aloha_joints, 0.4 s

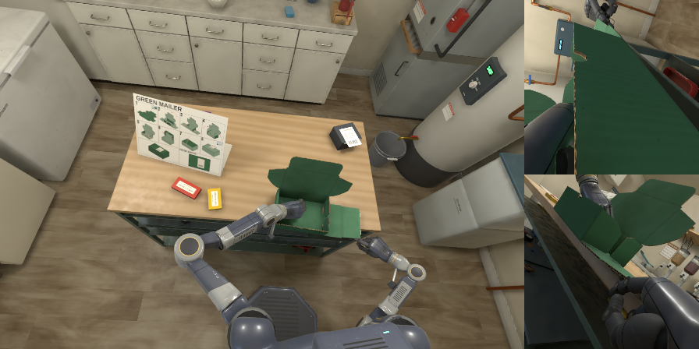R joints 86 16 -44 96 82 -95 -74, 413 -289 837, 35 41 -84, 55 64 54, 0, tips 32 78 95, 29 109 121, 5 40 64, -10 38 59, -22 37 54. L joints 41 88 -103 94 100 -23 -62, 549 36 898, 59 -14 -80, 9 99 -10, 34, tips 13 -22 124, 22 -71 125, 4 -71 125, -12 -72 121, -28 -73 109. Torso joints 515. Base. Camera 158 255 1972, 45 -6 -89, 5 -99 9
[0.723, 1.529, -1.802, 1.642, 1.744, -0.398, -1.088, 0.35, 0.013, -0.022, 0.124, 0.022, -0.071, 0.125, 0.004, -0.071, 0.125, -0.012, -0.072, 0.121, -0.028, -0.073, 0.109, 1.492, 0.281, -0.762, 1.671, 1.427, -1.659, -1.284, 0.00, 0.032, 0.078, 0.095, 0.029, 0.109, 0.121, 0.005, 0.040, 0.064, -0.010, 0.038, 0.059, -0.022, 0.037, 0.054, 0.515, 0.000, 0.000, 0.000]

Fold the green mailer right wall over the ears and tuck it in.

[0.719, 1.496, -1.809, 1.620, 1.759, -0.410, -1.117, 0.35, 0.032, -0.022, 0.124, 0.022, -0.072, 0.126, 0.004, -0.071, 0.125, -0.012, -0.071, 0.121, -0.028, -0.073, 0.109, 1.339, 0.495, -0.724, 1.680, 1.599, -1.652, -1.106, 0.00, 0.032, 0.078, 0.094, 0.029, 0.110, 0.122, 0.005, 0.040, 0.064, -0.010, 0.037, 0.059, -0.022, 0.037, 0.054, 0.514, 0.000, 0.000, 0.000]
